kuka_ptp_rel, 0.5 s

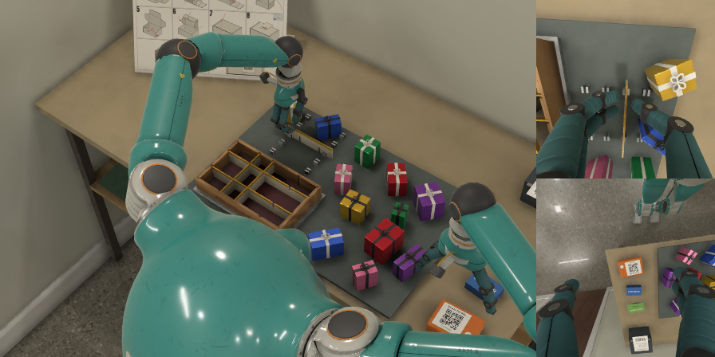R joints 91 88 -60 133 113 -93 -22, 301 -251 279, 0 0 -100, 0 100 0, 126, tips 0 -75 146, 12 74 147, -12 74 147. L joints 91 64 -108 69 -68 62 22, 537 396 67, 0 1 -100, 100 9 0, 16, tips 0 17 145, 12 -16 147, -12 -16 146. Torso joints 487. Base. Camera -485 -653 1620, 42 48 -77, 70 -72 -6

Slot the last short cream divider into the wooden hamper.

L: PTP_REL {A1 -1.78, A2 -1.32, A3 0.07, A4 -1.38, A5 -0.08, A6 -1.25, A7 -0.28}
L: GRIP(15.5)
